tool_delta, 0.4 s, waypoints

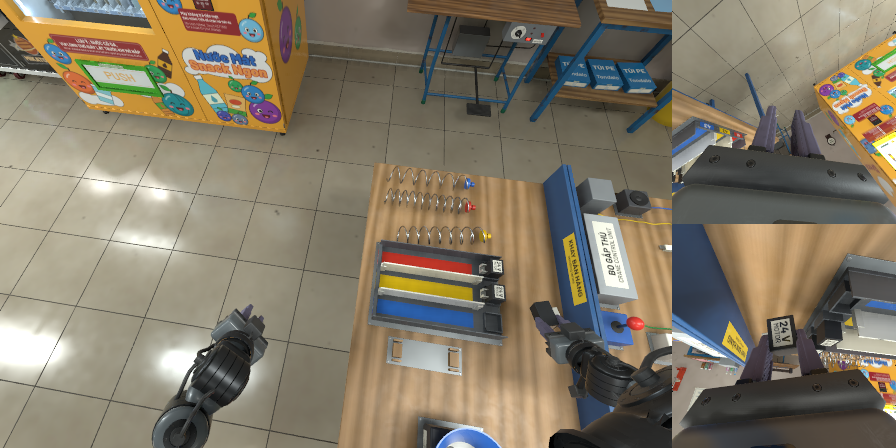R 530 822 134, 10 77 62, -97 21 -9, 35. L -184 719 130, -4 82 57, -63 -46 62, 24. Base. Camera 939, 0 90 44, 100 0 0

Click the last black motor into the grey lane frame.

R476511471492510439487 L501500500 B500500500
